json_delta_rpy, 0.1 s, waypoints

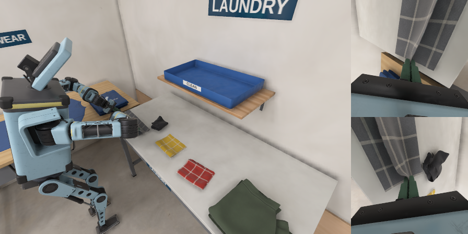R 488 -108 51, 64 0 -77, 77 0 64, 2. L 483 216 51, 63 -2 -77, -77 1 -63, 2. Base. Camera 138 -1071 860, 48 65 -59, 78 -62 -6

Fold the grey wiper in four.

{"right": {"position": {"x": -27.4, "y": 0.1, "z": -19.9}, "rotation": {"roll": 0.1, "pitch": -3.2, "yaw": 0.0}}, "left": {"position": {"x": -27.5, "y": 0.1, "z": -19.2}, "rotation": {"roll": 0.0, "pitch": -3.3, "yaw": 0.1}, "grip": 0.00}, "base": {"forward": 0.1, "left": 0.0, "turn_left": 0.0}}
